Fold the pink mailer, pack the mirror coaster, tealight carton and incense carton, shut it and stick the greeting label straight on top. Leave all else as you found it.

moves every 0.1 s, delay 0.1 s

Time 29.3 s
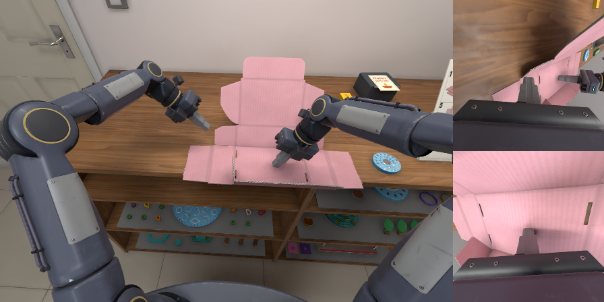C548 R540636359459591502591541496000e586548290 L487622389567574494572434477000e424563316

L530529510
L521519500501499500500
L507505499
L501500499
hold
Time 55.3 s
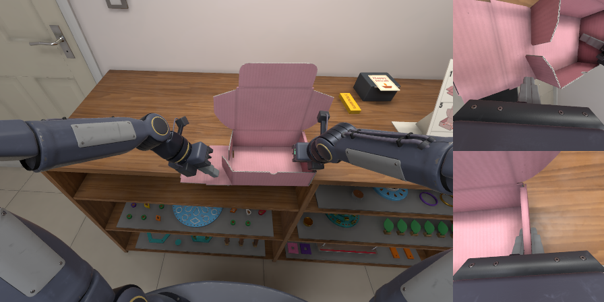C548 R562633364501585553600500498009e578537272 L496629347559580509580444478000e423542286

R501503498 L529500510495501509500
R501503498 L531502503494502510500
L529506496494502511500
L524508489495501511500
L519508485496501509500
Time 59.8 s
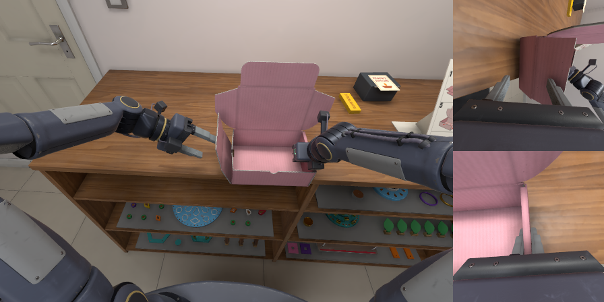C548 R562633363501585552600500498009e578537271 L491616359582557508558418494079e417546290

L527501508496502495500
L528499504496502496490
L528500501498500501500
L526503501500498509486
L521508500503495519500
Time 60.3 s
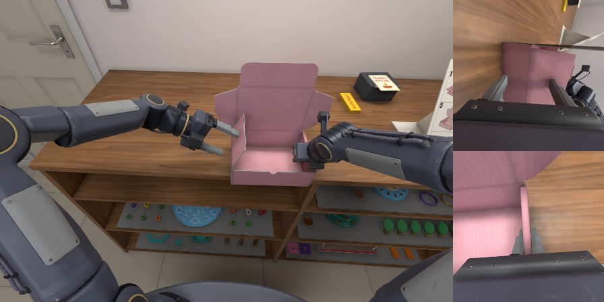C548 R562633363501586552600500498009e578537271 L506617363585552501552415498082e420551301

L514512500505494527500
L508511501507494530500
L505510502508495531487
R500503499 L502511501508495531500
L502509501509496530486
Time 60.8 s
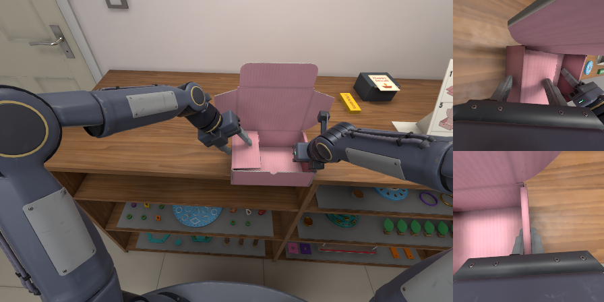C548 R562633363502585552600500497009e578537272 L512622364551585514586449498056e439542297

L500510501511497530500
L501510502513497527490
L496515504520497518490
L493518505525499508490e522494479
L491512502518500502490e510495484
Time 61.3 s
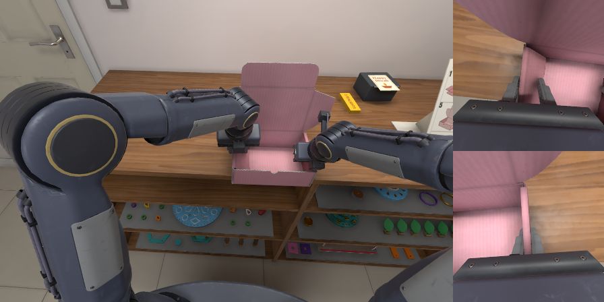C548 R563634363502586551600500496009e578537272 L510627366502592539600498499035e462538291

L492505499506500500473
L491501500
L491499501
hold
L496501500
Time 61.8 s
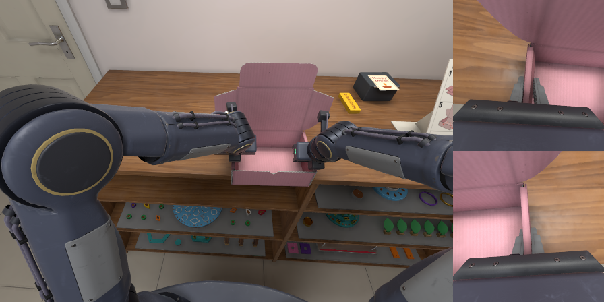C548 R562634363501586551600500498009e578537272 L508628366503585553600498498013e462536286

L498501500
hold
L498502500500500501497
L499509499
L500517498500501500500
L500524498
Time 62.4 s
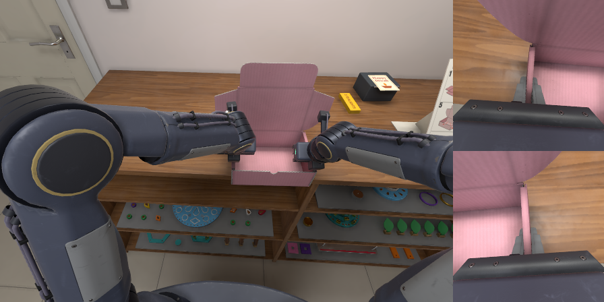C548 R562634363501586551600500497009e578537272 L507628367501585553600500498008e462536286

L500528498499500500508
R500500500500500500500 L500500500500500500500
L500496502500500500508
hold
hold
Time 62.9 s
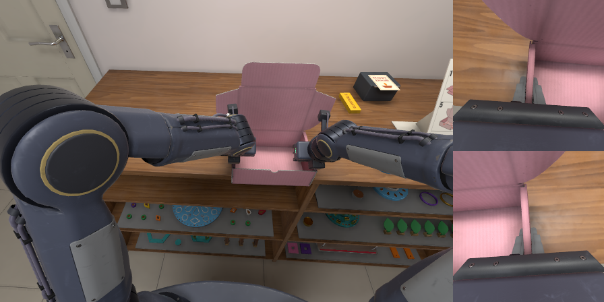C548 R562633363501586550600500497009e578537272 L507630367501584554600501497010e463537286

hold
L499504499
L498510499
L498514499499500499500
L498517499
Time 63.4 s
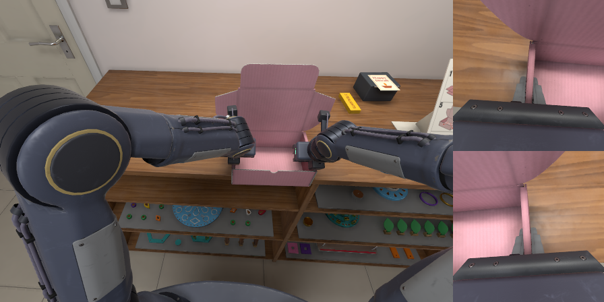C548 R562634363502586550600500497009e578537272 L507631367502584554600500497009e464537287

L498515499
L498514500
L498514500
L498514501
hold
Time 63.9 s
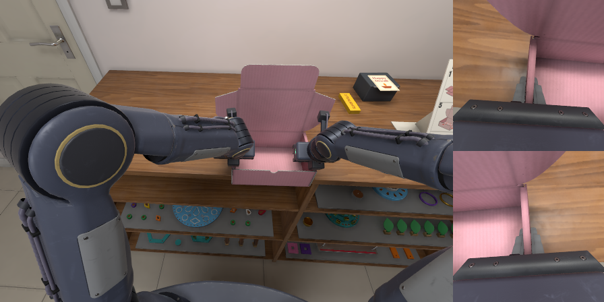C548 R562634363502586550600500496009e578537273 L507634367502586551600499497010e464538289

hold
hold
L498510501504499501520
L498507501
L498503501
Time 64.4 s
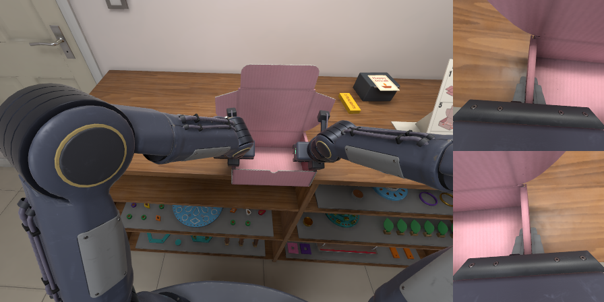C548 R562634363502586550600500496009e578537273 L507634366502586551600500497009e464538289

R498500500 L497500501
R493500500 L492500502503500500500
R485500500 L485498500
R475500501500500500500 L473481491
R468500501500501500500 L465462481501500499500
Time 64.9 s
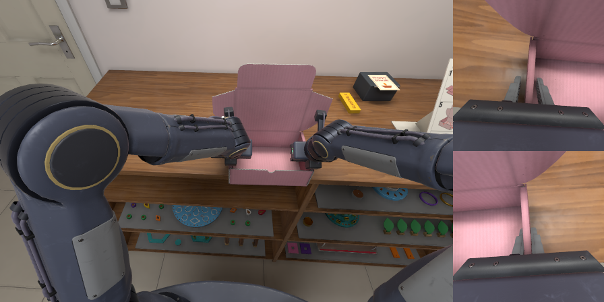C548 R559634363502586550600499497009e576537273 L504633366502586552600500497029e462537287

R462500501501501500500 L460453481496496495500
R461500502501501500500 L458454488490490491500
R465500502500501500500 L460459498484484487500
R473500501500501500500 L467467505480481484500
R481500501 L477468507478479482500
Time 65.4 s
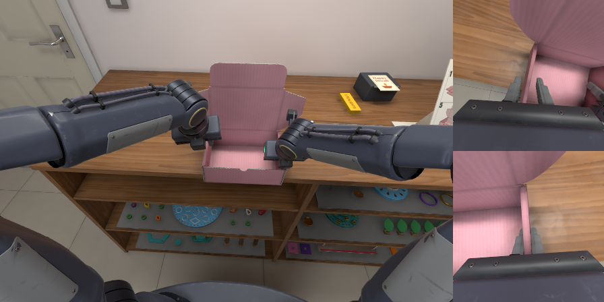C548 R541634365503587550600499495009e568537279 L484611360507591541599487512029e439534274

R489500501 L486468506478478483500
R496500500 L493467505479478483500
R499500499 L497468505479478483500
L497468505479478482500
L497468507479478482500
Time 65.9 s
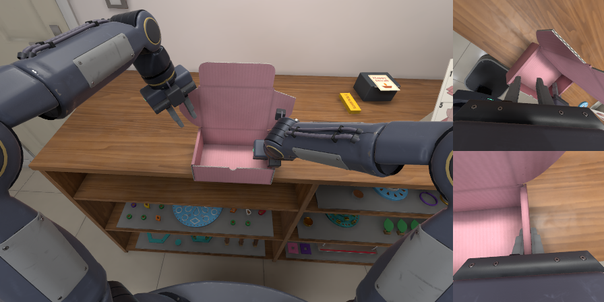C548 R535634365503586550600499494009e565537280 L476592364529595509576472559029e440536283

L498468510479478482500
L500472515479478482500
L501478524478478482500
L502484532478478482500
L503487536478477482500
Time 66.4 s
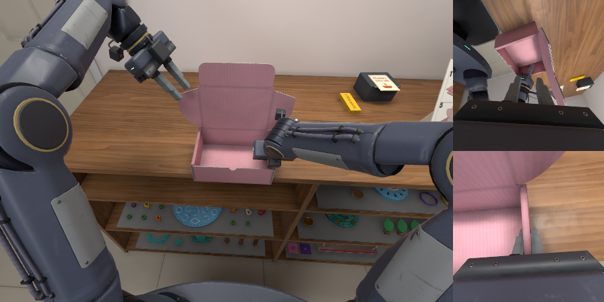C548 R535634365503587550600500494009e565537280 L475577372559580491535484592029e441543299

L503487535480479483500
L502492521488487490500
L501498506496495496500
hold
hold
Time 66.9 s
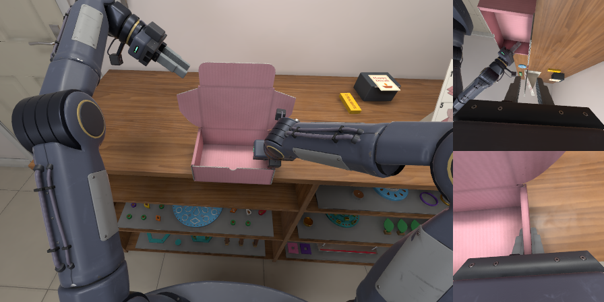C548 R535634365503586550600500494009e565537280 L476572385578562491506506600029e439555315

hold
hold
L520501495503500500500
L539501490505500500490
L541500490504500500500
L534501495502500500470
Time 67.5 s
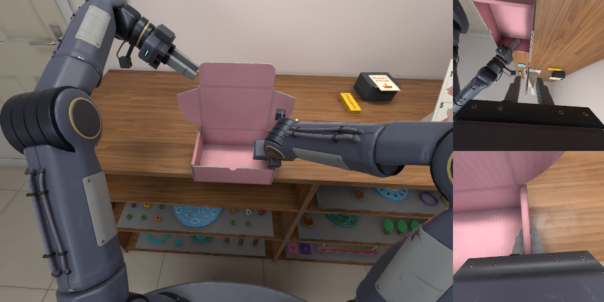C548 R535634365503587550600500494009e565537280 L485572383579562494506503600029e442551310

L522501498
L512500499
L505499499503500500500
R499500499501500500500 L503500500507500499500
L502501501514500499500
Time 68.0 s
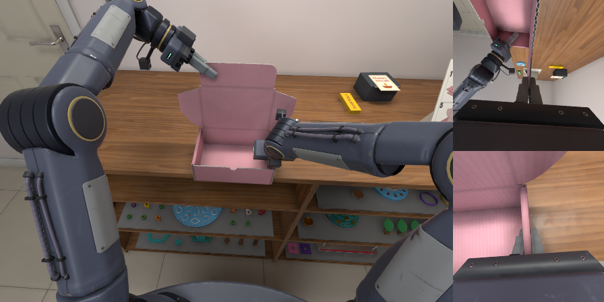C548 R535634365503587550600500494009e565537280 L495572382578562496506499600002e445548307

R499500499 L502502502521500498500
L502504504528500498500
L502506506533499497500
L502508506536499497500
L503509506537499497500
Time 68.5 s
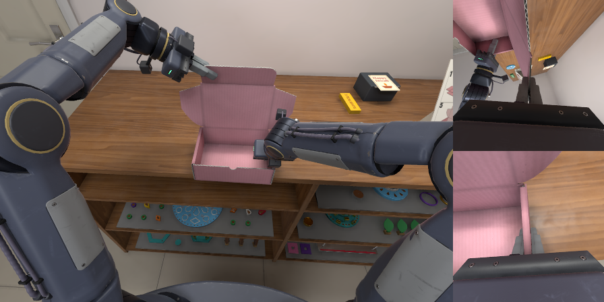C548 R536634365504587550600499493009e565537280 L495574385580556520506458591002e440541295

L503511507537499497500
L503513507537499497500
L503513507534499498500
L502513506529499498500
L503513505529499498500
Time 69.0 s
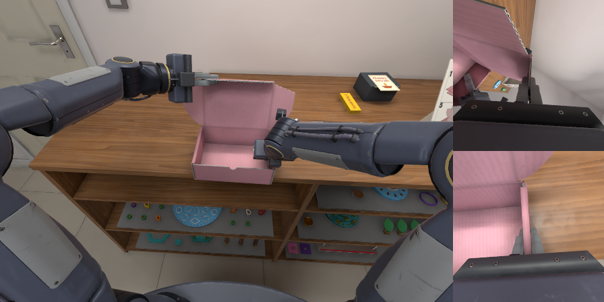C548 R536634365504587549600499493009e565537280 L495579388583526550503410543002e430539286

L503513505529499498500
L502514506529499498500
L502513505529499498500
L502511504526499499500
L502508502518499499500
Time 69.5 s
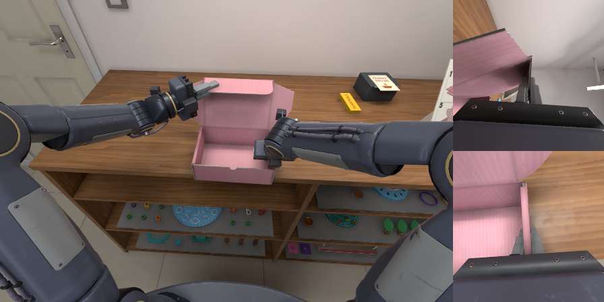C548 R536634365504587549600499493009e565537280 L495585391583492556499401487002e426546297

L502504499506500500534
L501497492489503501500
L501490486476506503500
L500487482470510503500
L500485482468513502500
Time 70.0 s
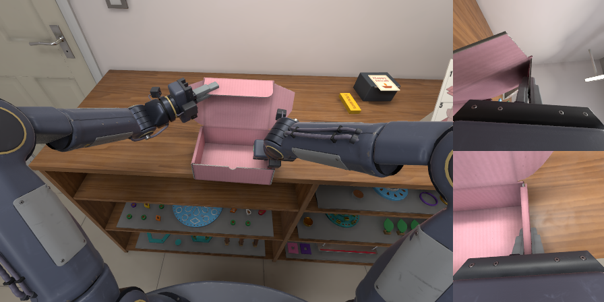C548 R536634365505587550600499492009e564537280 L496584389585493553499401488005e425546296

L498486483469514500500
L497487484471513499500
L485491489477511498500
L472494495483508498494
L460495501484504499500
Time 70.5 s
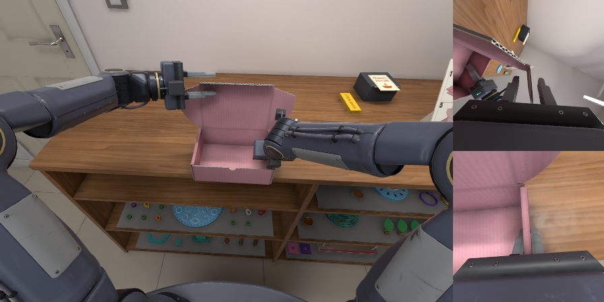C548 R535634365503587550600500494009e565537280 L493578381595515529502409540036e426543291

L458495504482501500484
L471498510479499502500e503506516
L485501516475499504500
L493502519473499504500
L493502519473499504500
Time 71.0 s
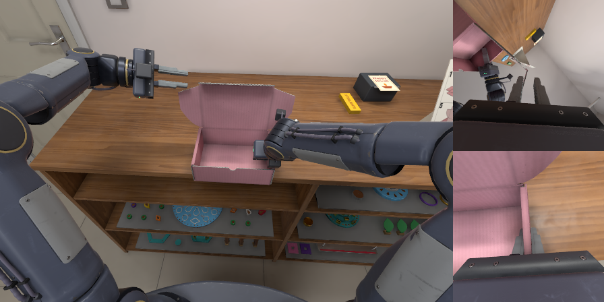C548 R535634365503586550600500494009e565537280 L475577386595527519505431572020e426546298

L494502518473499504500
L494504517473499504500
L496515512474498504500
L498528506476498504500
L502539500479499503500
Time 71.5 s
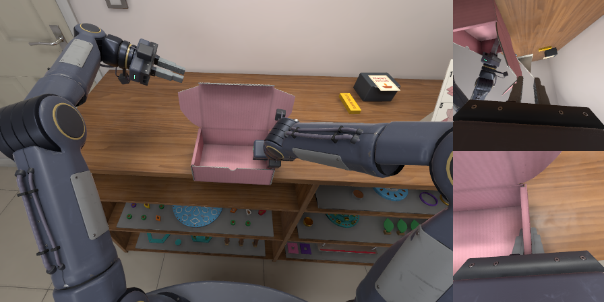C548 R535634364503587550600500494009e565537280 L472581395592540503507476597020e431559316

L505545495483499502500
L506548492485499502500
L506545492486499502500
L504528495491500502500
L501509498
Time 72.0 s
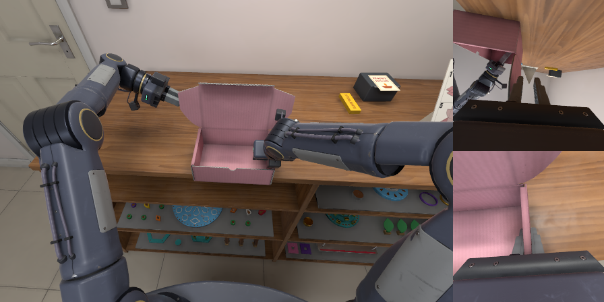C548 R535634365503587550600500494009e565537280 L474605393590543490506510599020e432566322

hold
hold
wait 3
L500498498
hold
hold
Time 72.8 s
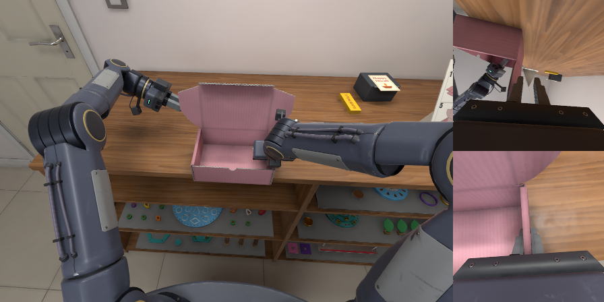C548 R535634364503587550600500494009e565537280 L474607393589544489506513599020e432567323

hold
R501502500 L501499499500500500530
R501504500
R501506500 L502500499501500500500
R501508500 L503500497502500499500
L503499491503500499500
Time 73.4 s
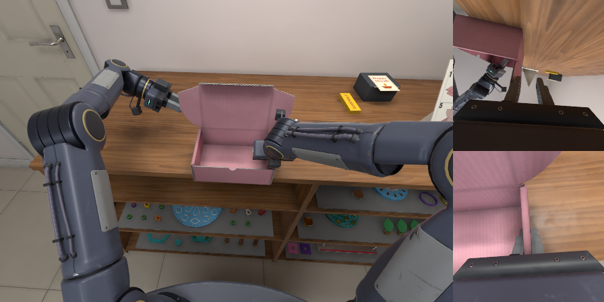C548 R535634365503587550600500494009e565537280 L474607393589544489506512599037e432567323

L503498484503500500500
L507497480
R502508500501501500500 L513497480502500500500
L520498482
L525499487
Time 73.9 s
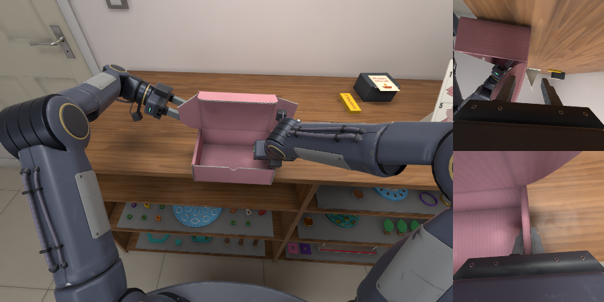C548 R535634365501587550600502495009e566537280 L477607385590544492506507600050e432558316

R501508500 L528499492
L527498495499500500492e513495498
L526499499498500500500e513498502
L523500502496500500470
L517499503495500500500
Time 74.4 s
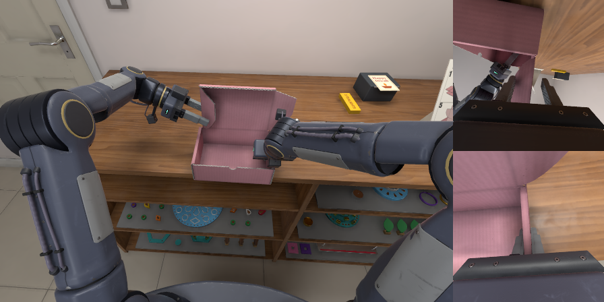C548 R535634365503587550600500494009e565537281 L490606382590544490506509599050e436555314

L510499504494500501460
L505500504494500501462
L502500504495499500500
L501500503497499500500
L501500502498499500500
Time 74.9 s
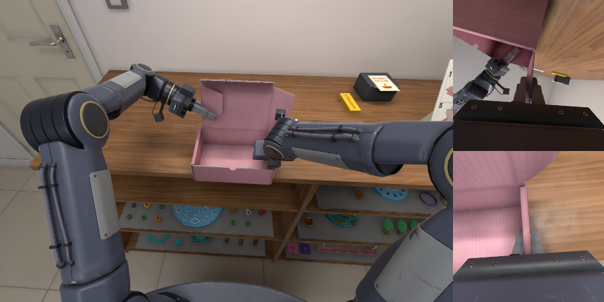C548 R535634365503587550600500494009e565537281 L494607384589543485507519598008e439558318

hold
L501500500499499500500
L501500500
L501500500499499500538
hold
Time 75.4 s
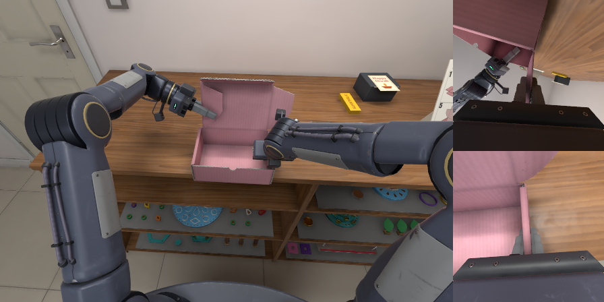C548 R535634365503587550600500494009e565537281 L494607385589543485507520598008e440559319

L501500501500499500540
L500500500501499500540
L497499499502499500537
L486498497502499500500
R501507500 L474498497502500500500
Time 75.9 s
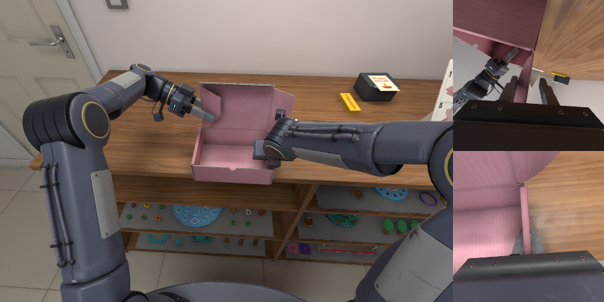C548 R535634365503587550600500494009e565537281 L493607384589543486507519598048e439559318

R501504500 L463499499503500500500
R501501500 L461500501
R501500500 L475499500501500500500
hold
hold
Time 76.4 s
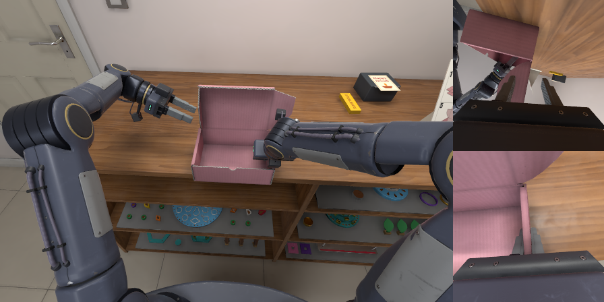C548 R535634365503587550600500494009e565537280 L477606384589543487506516599050e432559317

hold
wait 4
L500500499
hold
hold
hold
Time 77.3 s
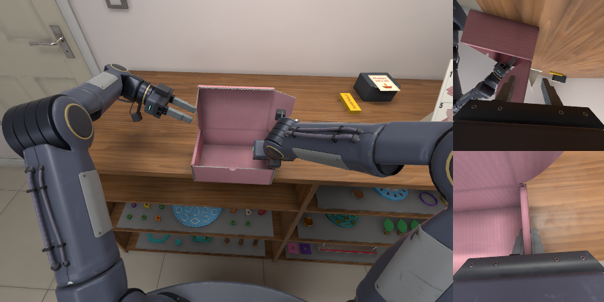C548 R535634365503587550600500494009e565537280 L477607384589543487506516599050e432559316

R501500500501500500521 L500500491511509508482
L498500484521518516500
L498499482524520518500
L497500482524521518500
L496499483524521519500
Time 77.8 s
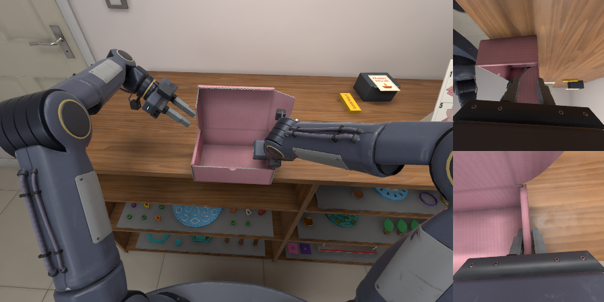C548 R535634365503587550600500494023e565537280 L476607378573566483530490595032e436554312

R501499498 L496499485523520519500
R500486491 L496498485524521519500
R499472482 L496498485524521518500
R499461476 L497498484524521518500
R500459477499502501500 L499500484524520519500
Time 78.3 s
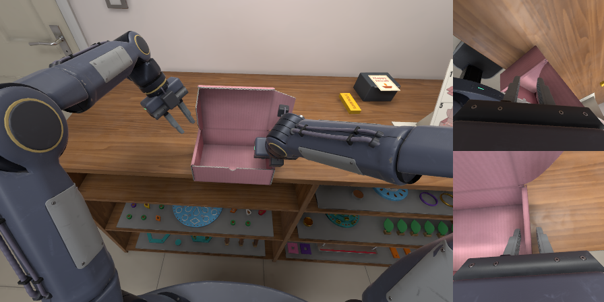C548 R535626360503586550600500494030e568535274 L473607370541591497571471564032e439542297

R505468484491509509500 L503504482524521519500
R511479493484516517500 L507507480524521518500
R513483498480519521500 L509509480524521518500
R513484500480519522490 L509509480523520518500
R515488505480520522500 L509513482524520519500
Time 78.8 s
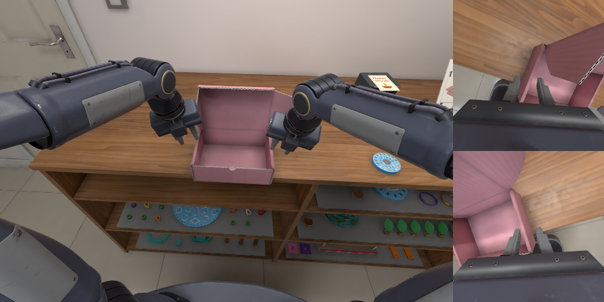C548 R539611354489595529592520468030e574535266 L476610360512594531597482517032e436535276

R516493510480519521500 L509519489522518517500
R517496514480520522500 L507533506514512510500
R517497515481520522500 L503544522504504503500
R518496515481520522500 L501539522
R518495516480519521496 L500526515
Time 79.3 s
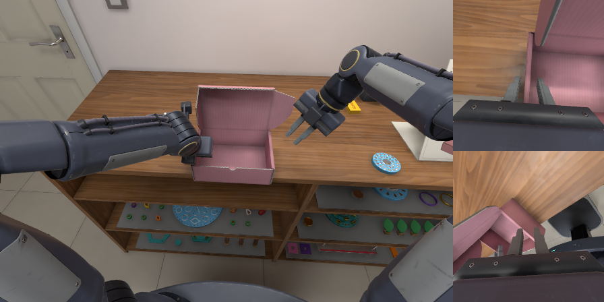C548 R548608361456589503560533427020e577540280 L480627362504585552600500493032e439534275

R514495519480519521500 L500514509
R510497525481520522500 L499508506501500500467
R505500531481520521500 L499504502
R501502536481519521500
R499503540480520522500
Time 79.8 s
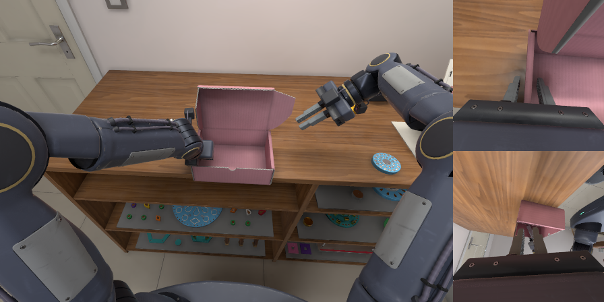C548 R554606375423564497517516403016e583553299 L480633366504585553600500493031e445535283

R497503539481519521504 L499501500500499500500
R478501525488512513500
R461500510
R469499501 L499500499
R490500500
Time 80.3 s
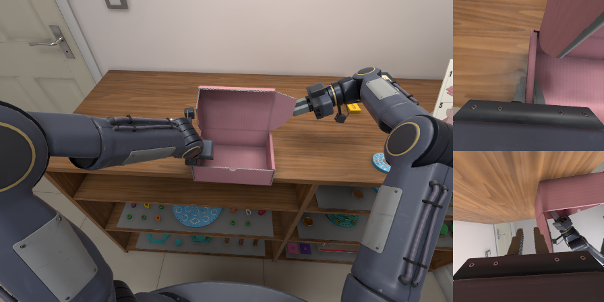C548 R544607389410544503495495400020e584566311 L480633366504585552600500493009e445535283

R499499500
R499499499
hold
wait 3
R500499499500500500530 L499502499
R500499498 L499504499
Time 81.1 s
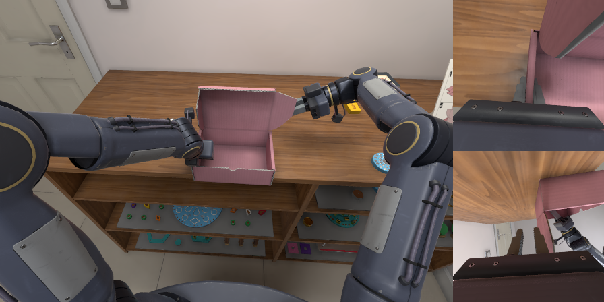C548 R544607389410544503494495400020e583565311 L480633366504585552600500493009e445535283

R502500495497502500500 L499506499
R504500491495504501500 L499508499
R501499486
R497498483500501500500
R491497482502500499500
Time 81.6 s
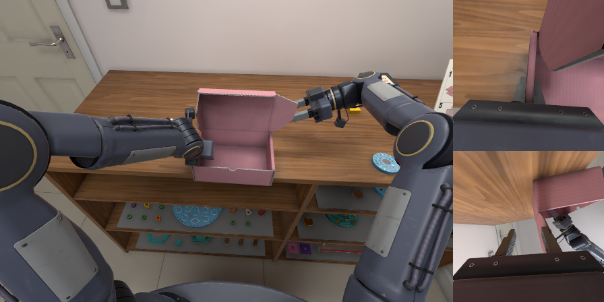C548 R545607385410543505490491401050e584562308 L480633367504585552600500492009e445535283

R485497482502499499500
R478497486
R473498490
R472499496
R472498500500500501492
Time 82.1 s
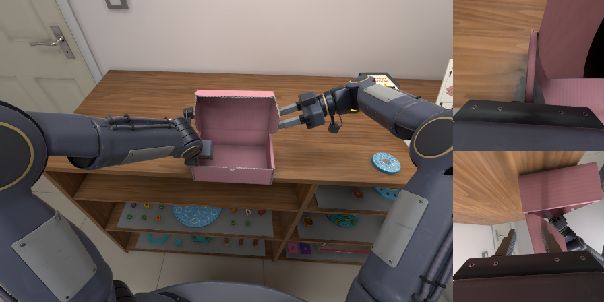C548 R536607378410544505491493401050e582555301 L480633367505585552600498493009e444535283

R474498503499500501500
R478499505497500500470
R485500506495501500500
R491500505494501501470
R496500505494500501500
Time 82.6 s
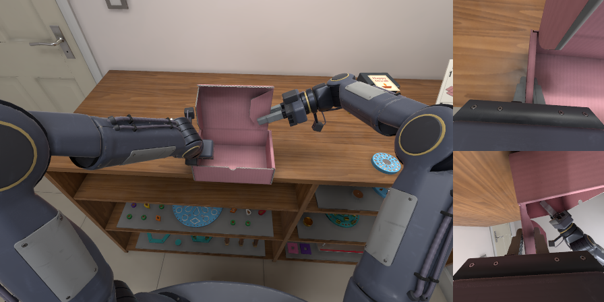C548 R525606380410544503491487401014e578555304 L480633367504585552600499493009e445535284

R498500503495500500500
R497501503496501500500
R498502503497501500500
hold
R498501501499502499500
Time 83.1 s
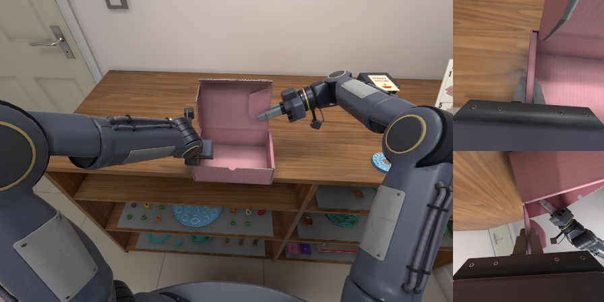C548 R525606382409542498493480402007e577559308 L480633367504585552600499493009e445535284

hold
R497501500499502499539
R498501501
R498501501500502499540
R498501500501503499540
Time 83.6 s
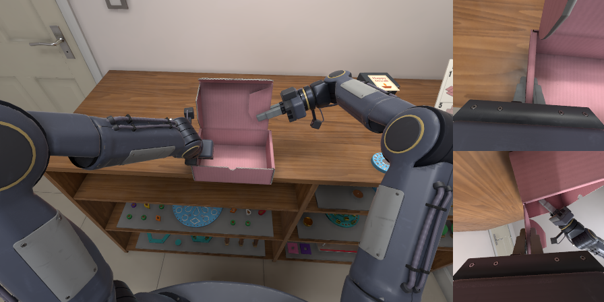C548 R525606382409542497493480402007e577559309 L480633367505585552600499493009e445535284

R502500498502502499539
R514499495502501499500
R526499493502501499500
R536499493502501500500 L499504499
R541499493502500500500 L499501500
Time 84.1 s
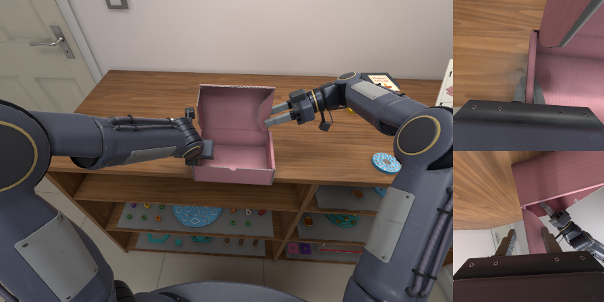C548 R533606380410543501491483402050e580557305 L480633367504585552600500493009e445535283

R539498487504500499500 L499500505
R533497482506500499500 L499500512
R519498486 L498500519
L498500523
L498500521
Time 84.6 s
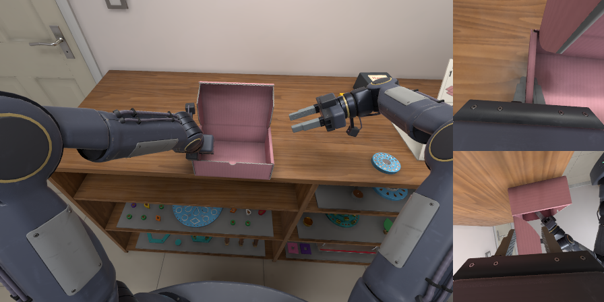C548 R549606374410544504490489401050e587555299 L480633373504585552600500493009e446536286

R499500499 L499500515501500500521
R500500499501500500500 L499500507
hold
R499499499
R499499499
